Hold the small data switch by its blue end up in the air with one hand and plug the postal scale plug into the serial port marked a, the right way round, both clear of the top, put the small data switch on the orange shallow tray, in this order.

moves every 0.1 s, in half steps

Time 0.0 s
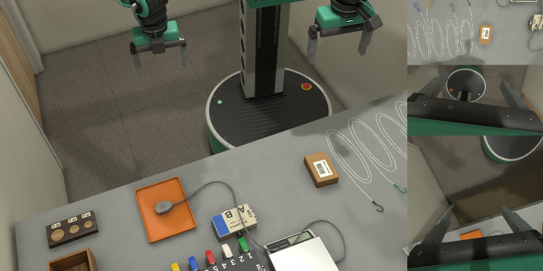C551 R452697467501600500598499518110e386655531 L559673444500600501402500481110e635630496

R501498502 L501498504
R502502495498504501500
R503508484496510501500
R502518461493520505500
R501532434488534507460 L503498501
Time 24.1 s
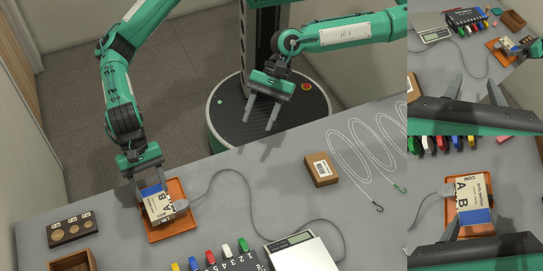C551 R444742397521586453409500458060e410714511 L513714428463568437409488540052e623676487

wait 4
R501494502
hold
hold
hold
R505498502499498498500
R508504504499496498500
R508512504
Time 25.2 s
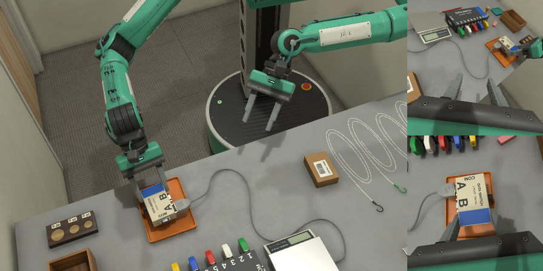C551 R444742397523586453410501457060e410714511 L513714428463568437409488540052e623676487

R503518503500498500500
R501520502
R501518502
R503510501
R503502503
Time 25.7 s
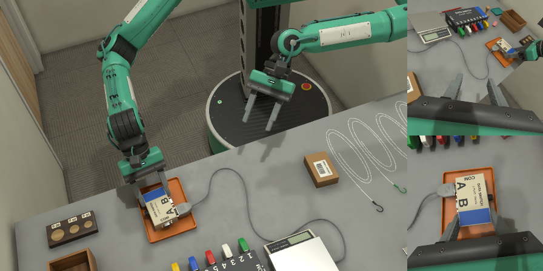C551 R445747397523585453410500456060e411716511 L513714428463568437409488540052e623676487

hold
hold
R501502502502500499510
R501502502502500499509
hold
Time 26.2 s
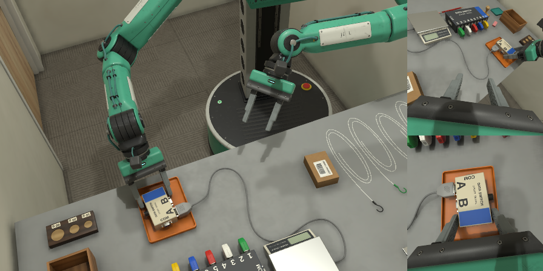C551 R445747397523586454410501456069e411716511 L513714428463568437409488540052e623676487

R503496503
hold
hold
R501496502
R499486503
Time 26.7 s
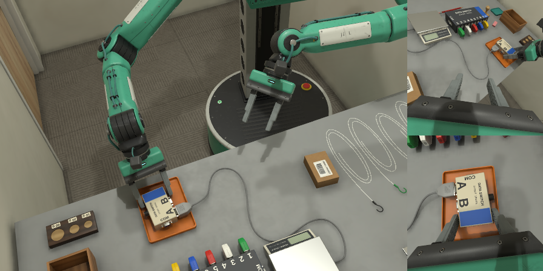C551 R445747397523586454410501456069e411716511 L513714428463568437409488540052e623676487

R498470505
R495440508
R489414511
R480398510
R478398510500498500521e484458487
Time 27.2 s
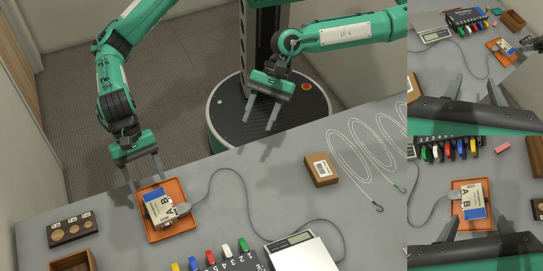C551 R442728398523586454410501456070e408710510 L513714428463568437409488540052e623676487

R479420508
R486446507500500500500
R493474505
hold
hold
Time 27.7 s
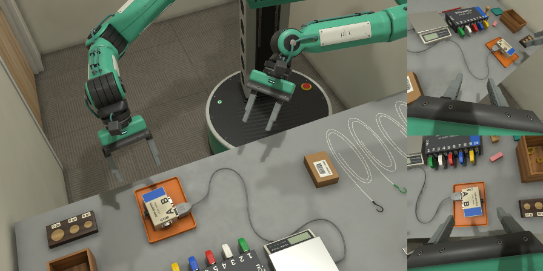C551 R439719399523586454410501456090e406705509 L513714428463568437409488540052e623676487

hold
hold
hold
hold
hold
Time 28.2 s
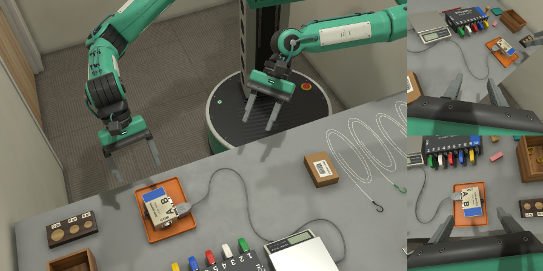C551 R439719399523586454410501456090e406705509 L513714428463568437409488540052e623676487

hold
hold
hold
hold
hold
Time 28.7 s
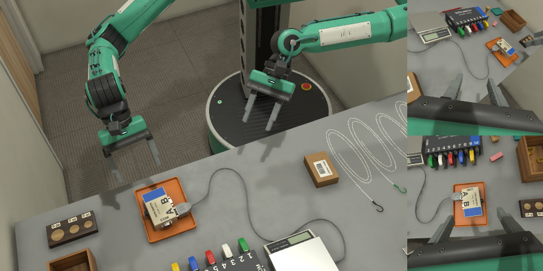C551 R439719399523586454410501456090e406705509 L513714428463568437409488540052e623676487

done
